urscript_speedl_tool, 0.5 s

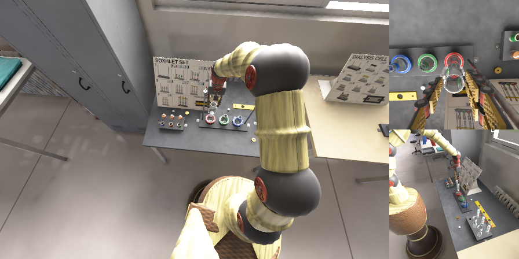R 118 779 531, 0 100 0, -99 0 10, 44. Base. Camera 1736, 0 91 41, 100 0 0

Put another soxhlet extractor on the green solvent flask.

speedl(in_tool([0.001, -0.010, -0.046, 0.00, 0.00, 0.00]), a=5)
rq_move(166)
set_base([0.000, 0.000, 0.000])
